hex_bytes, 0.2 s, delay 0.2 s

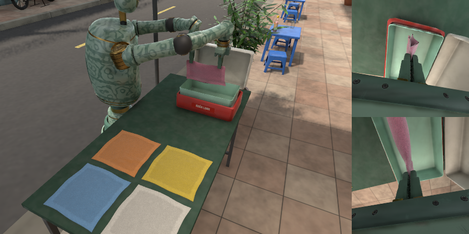R 263 558 1275, 0 100 1, 45 -1 89, 4. L 105 561 1353, 0 100 0, 45 -1 89, 3. Base. Camera 854, 1 59 81, 100 -2 0

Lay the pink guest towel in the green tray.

7C784D83D78C7FE7E9FFF7C884F83B78C7FE7E9FB1800800800
